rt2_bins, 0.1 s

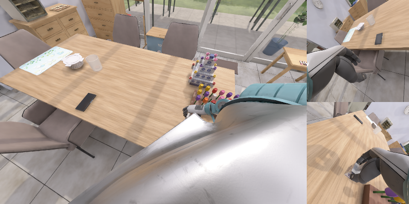R 192 -374 88, 0 0 -100, 91 42 0, 30, tips 15 24 124, 21 69 125, 4 69 125. L 419 401 319, 0 0 -100, -99 10 0, 41, tips 15 -19 124, 21 -75 126, 4 -75 125. Base. Head -34 57. Camera 100 -39 671, 45 -31 -84, -57 -82 0

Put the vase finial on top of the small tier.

0 134 118 141 128 128 117 215 128 128 128 128 128 128 128 128 128 128 128 128 128 128 128 144 128 128 128 128 128 128 128 128 128 128 128 128 128 128
